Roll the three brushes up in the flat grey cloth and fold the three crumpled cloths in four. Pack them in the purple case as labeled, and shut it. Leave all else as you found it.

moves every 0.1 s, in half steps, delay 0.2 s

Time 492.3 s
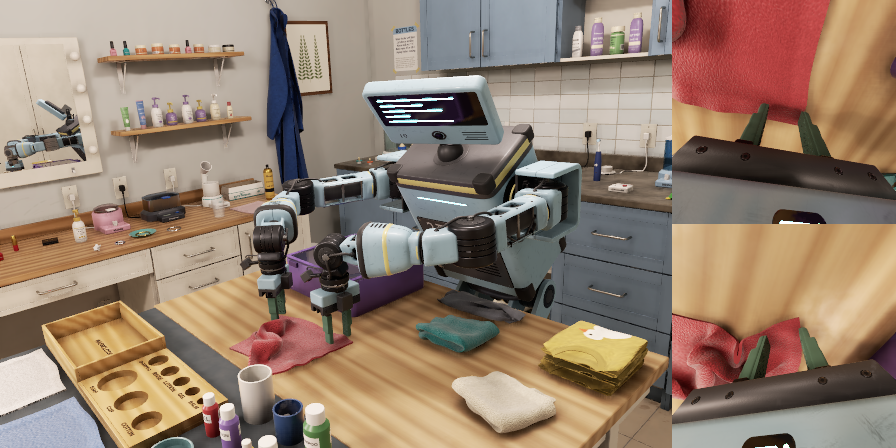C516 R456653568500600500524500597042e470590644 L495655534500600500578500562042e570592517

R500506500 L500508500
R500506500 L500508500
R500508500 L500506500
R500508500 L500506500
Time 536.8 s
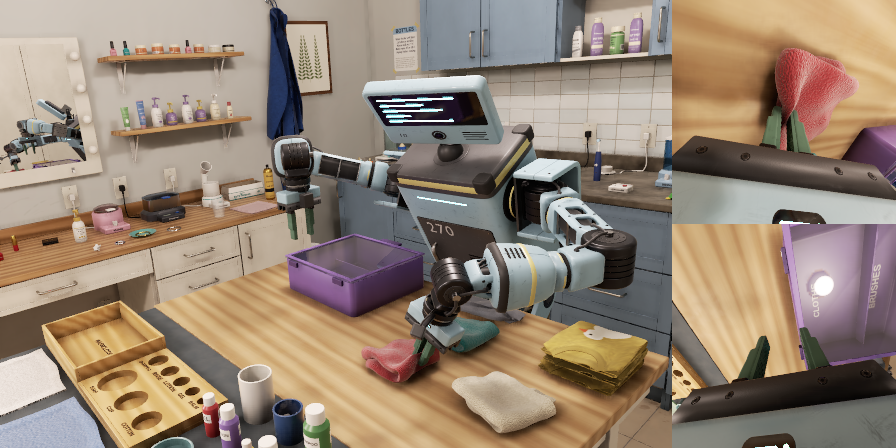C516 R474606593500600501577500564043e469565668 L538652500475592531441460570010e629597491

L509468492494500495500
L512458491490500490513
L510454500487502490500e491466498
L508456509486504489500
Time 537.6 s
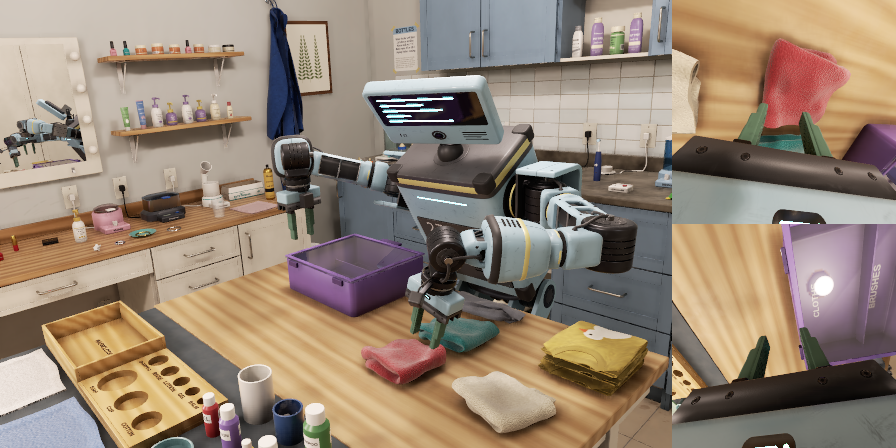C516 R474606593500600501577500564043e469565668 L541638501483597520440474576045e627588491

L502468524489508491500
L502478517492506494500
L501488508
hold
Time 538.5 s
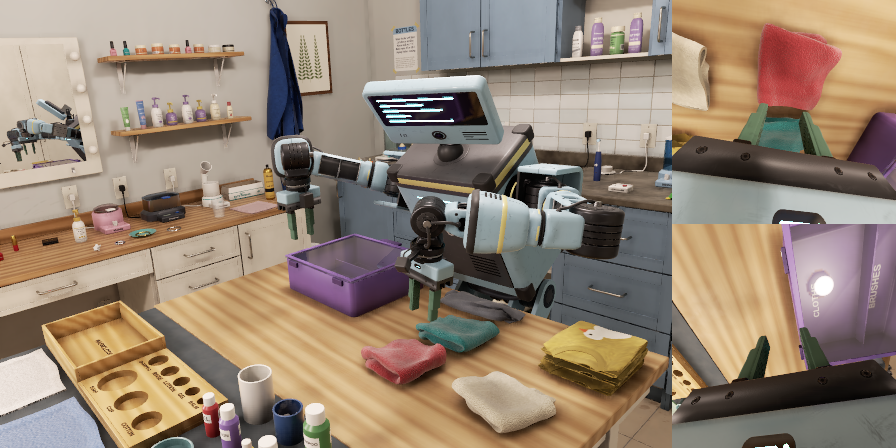C516 R474606593500600501577500564043e469565668 L542629508493599508444489582045e621582492

B469497499
B455496498
B447496498
B445496498
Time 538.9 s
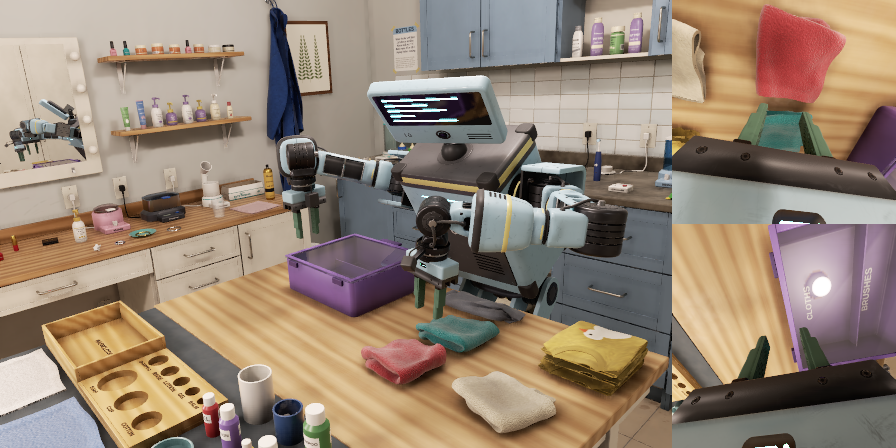C516 R482606601500600501577499564043e477565677 L549629516494599509444489582045e629582500

B448496498
B458497498
B472498499
B488499500
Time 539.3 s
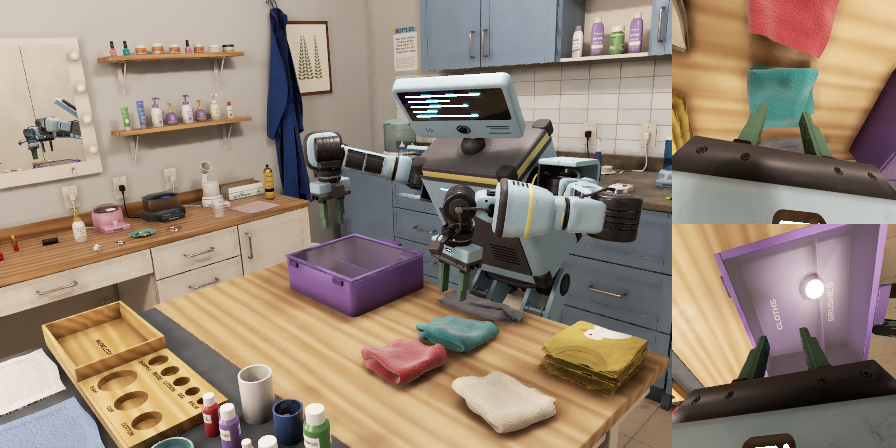C516 R497606616500600501578500563043e490565690 L563629531493599508445489583045e641582512

hold
hold
hold
hold
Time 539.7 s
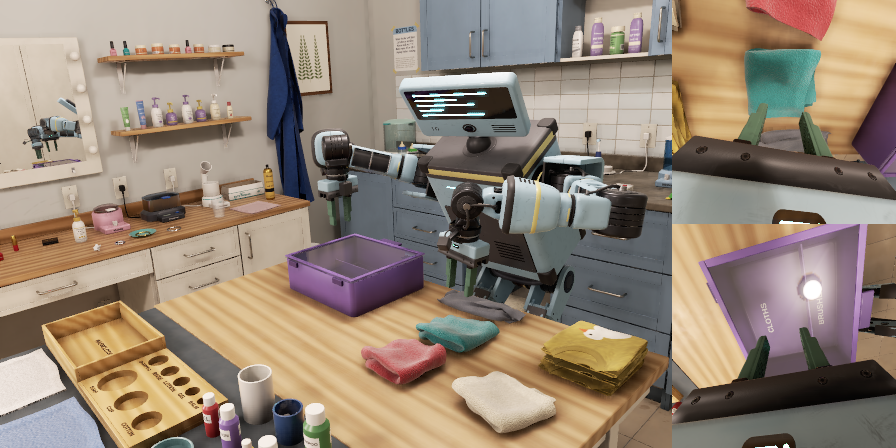C516 R500606620500600501578500563043e495565696 L566629534493599508445489583045e646582518

hold
L500500500
hold
hold
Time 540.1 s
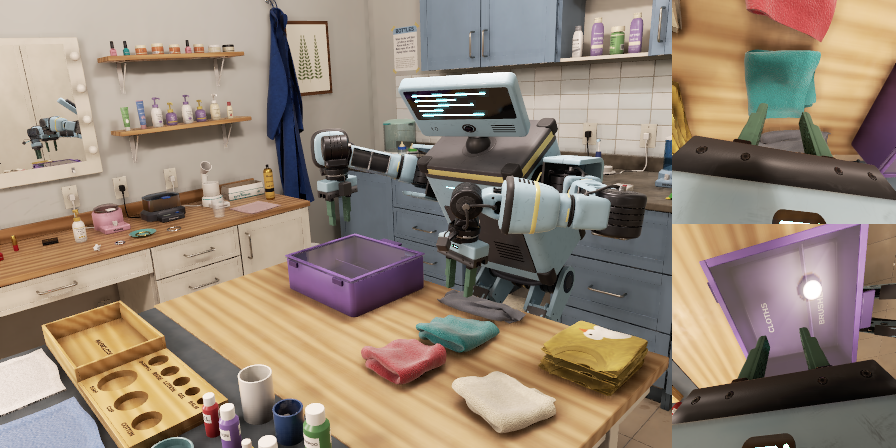C516 R500606620500600501578500563043e495565695 L566629534493599508445489583045e646582517

hold
R506502505500492500504
R512506507500484500509
R521510512500476500500
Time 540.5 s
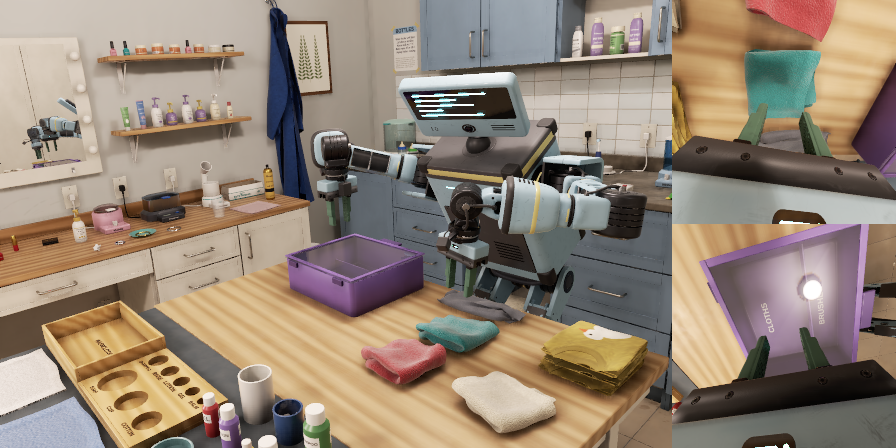C516 R500606620500600501577500564043e495565695 L566629534494599508445489583045e646582517

R526514515500470500505
R529514518500466500500
R529514518500464500505
R529512518500464500500
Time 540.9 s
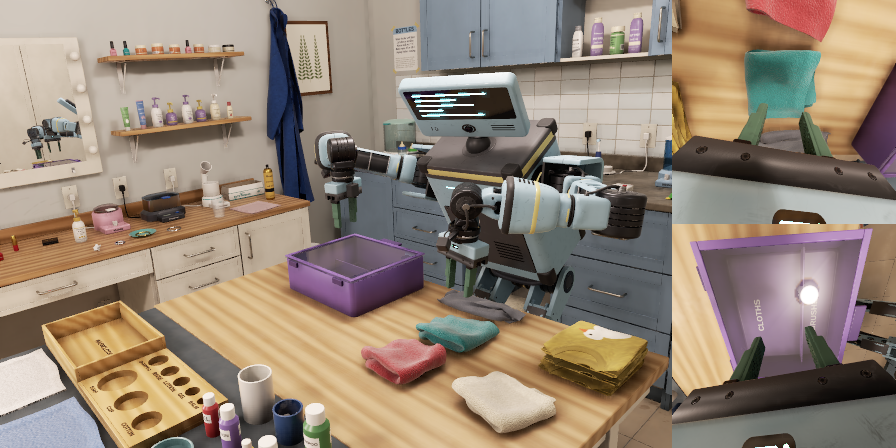C516 R506609623499600500561500579057e495567698 L566629534493599509445489583045e646582517

R529514518501466498505
R529514518500466497500
R528514516500466497505e500502513
R528514516500466500500
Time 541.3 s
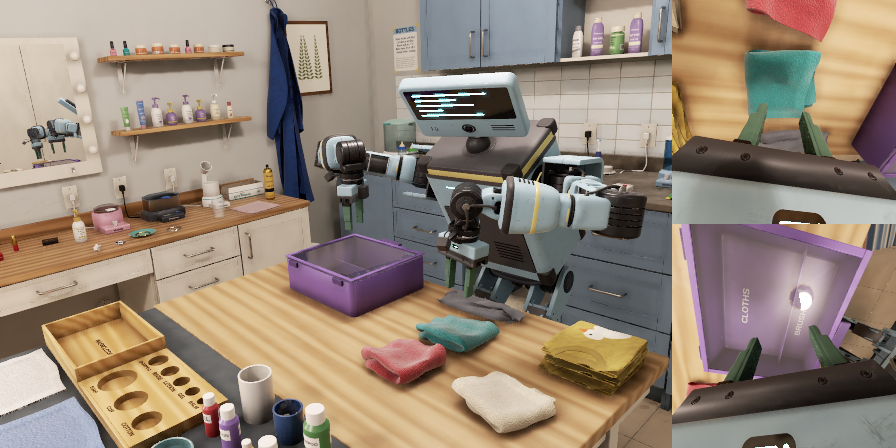C516 R511611626499600501541500591067e494569700 L566629534493599509445489583045e646582517

R529512518500466500505
R529512518500464500500
R529514518500464500505
R529514518501466498500
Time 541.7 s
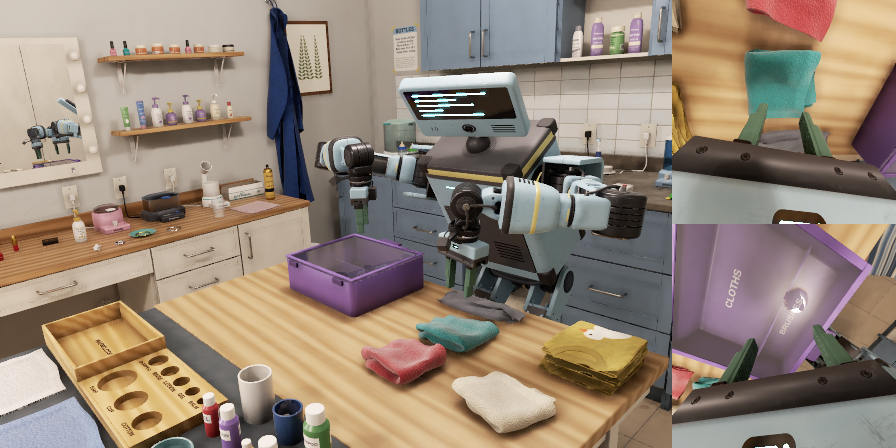C516 R518614630500600500516500599077e494570703 L566629534493599509445489583045e646582517

R529514518501466498505
R528514516500466500500
R528514516500466500504
R529512518498466499500
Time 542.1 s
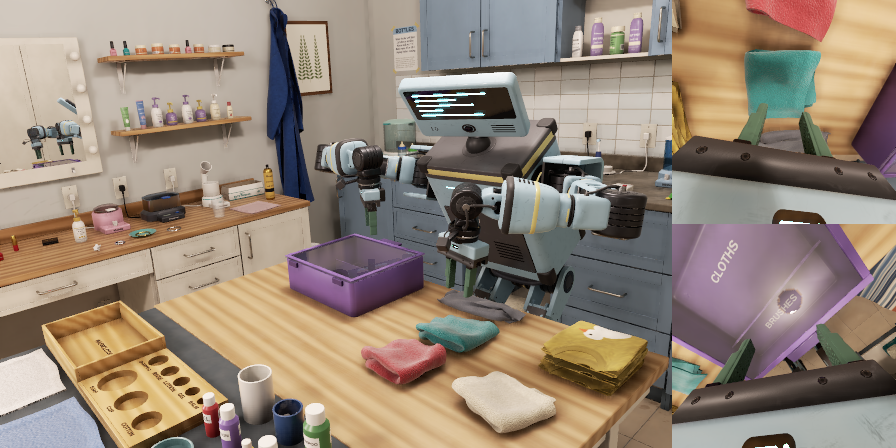C516 R524617634500600500490500599087e494572704 L566629534494599509445489583045e646582517

R529512518500466497505e502500504
R529514518501466498500
R529514518500466500505
R528514516500466500500
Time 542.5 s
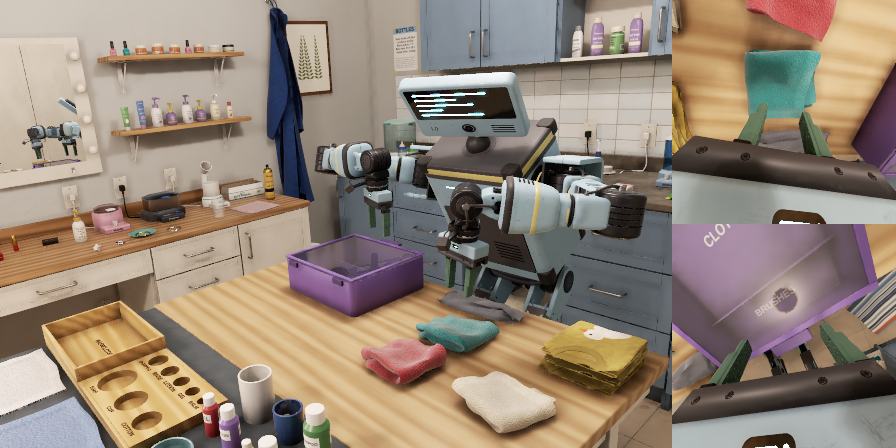C516 R530620637500600500465500593096e494573705 L566629534493599508445489583045e646582517

R528512516500466500503
R523510513500472500500
R517508511500480500500
R509504505501490498500
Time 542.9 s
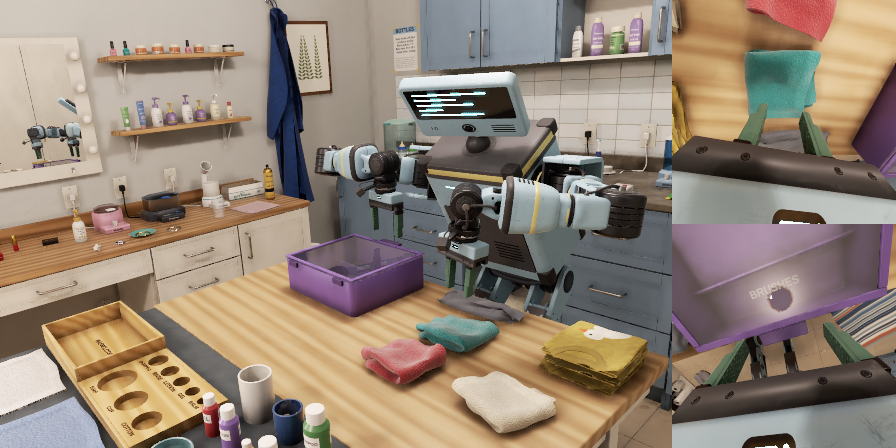C516 R536623641500600500442500582104e493575705 L566629534494599508445489583045e646582517

hold
R500500500500500500500
hold
hold
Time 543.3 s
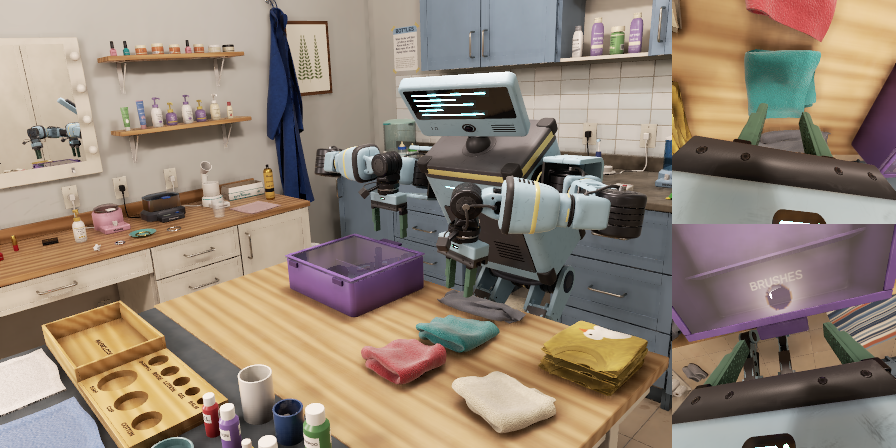C516 R538624642500600500437500578104e493575705 L566629534494599508445489583045e646582517

hold
R500520500500500500496
R500538500500500500492
R500546500
R500542497e496516502
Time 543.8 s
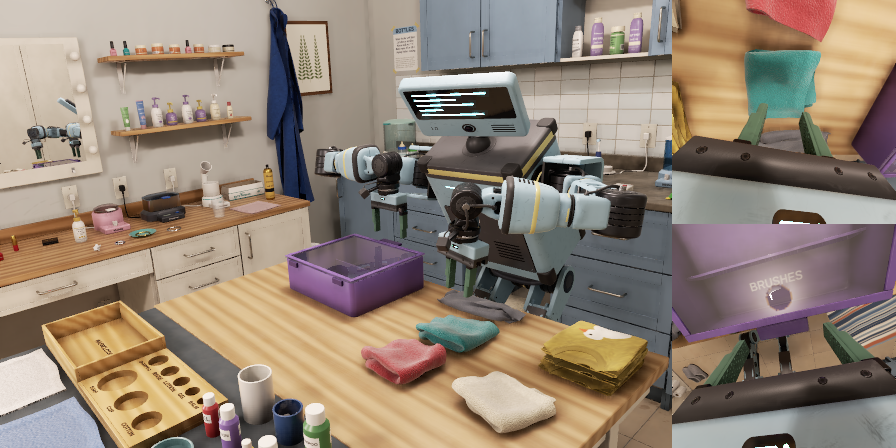C516 R538625642500600500437500578100e493576705 L566629534493599508445489583045e646582517

R501526498
R500508500
R500500500
hold
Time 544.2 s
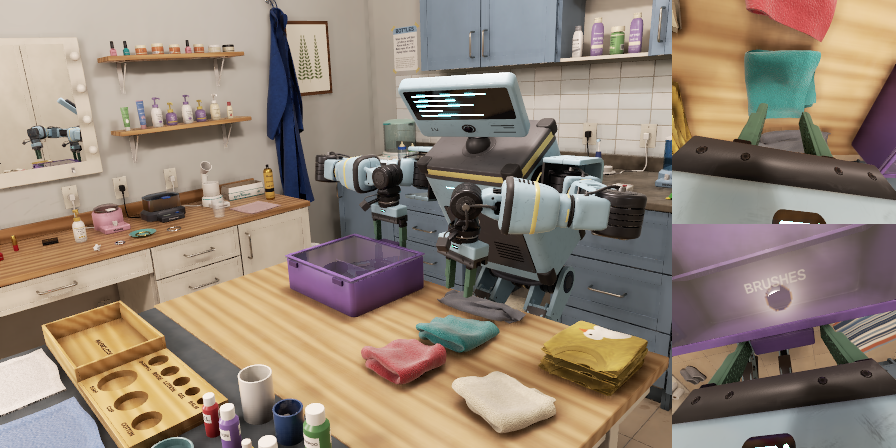C516 R538633642500600500437500578096e493580704 L566629534494599508445489583045e646582517

R500500500500500500460
R500500500500500500460
R500500500500500500460
R500500500500500500460
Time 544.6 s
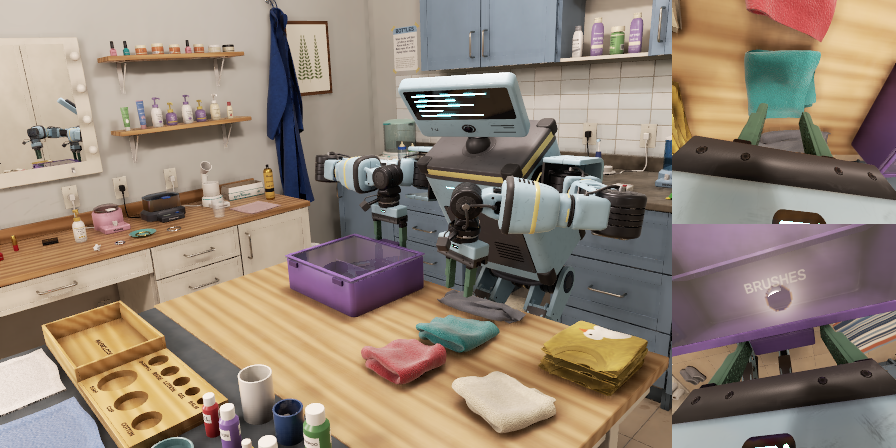C516 R538634642500600500437500578083e493580705 L566629534493599508445489583045e646582517

R500500500500500500490
R500500500500500500490
R500500500500500500490
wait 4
R500498500
R500496500
R500492500
R498490499
R498488499500500500500
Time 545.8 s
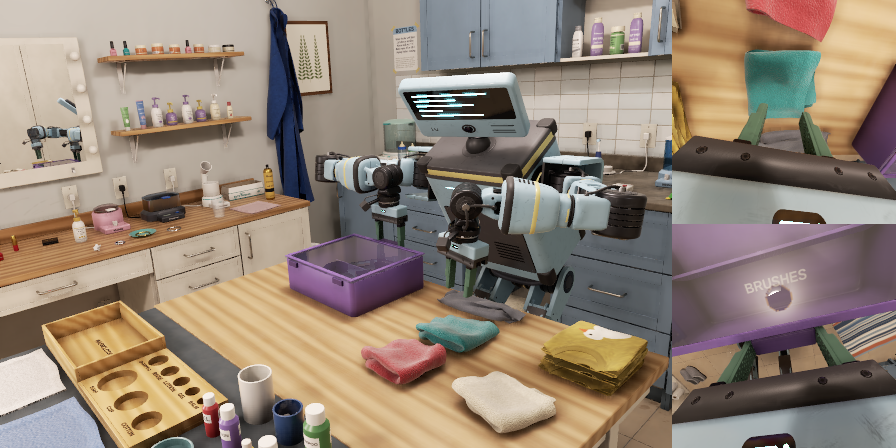C516 R538633642500600500437500578080e493580705 L566629534494599509445489583045e646582517

R500488500
R500488500
R500488500
R500490500
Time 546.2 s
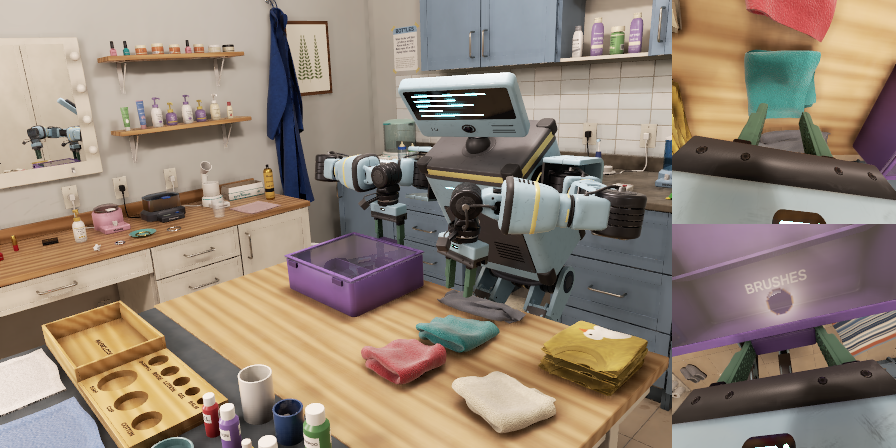C516 R538632642501600501437500578080e493580704 L566629534494599508445489583045e646582517

hold
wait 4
R502498501
R502500501
R502502501
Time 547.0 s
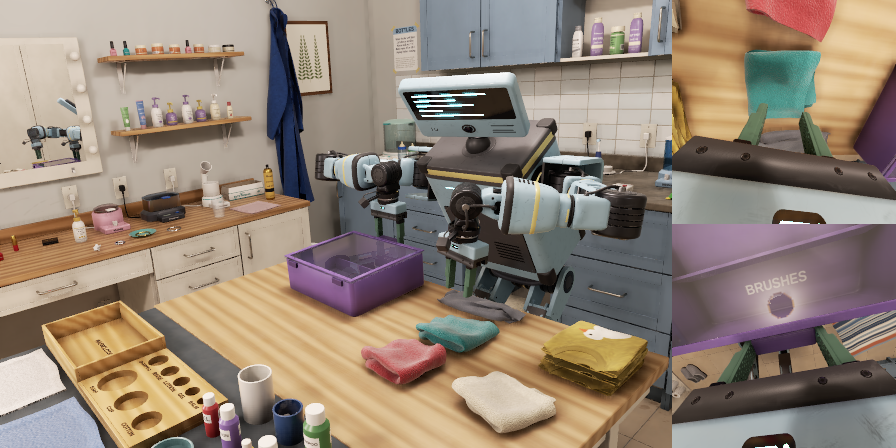C516 R538631642501600501437500578080e493579705 L566629534494599508445489583045e646582517

R502504501
R500506500
R500506500500500500500
R500506500
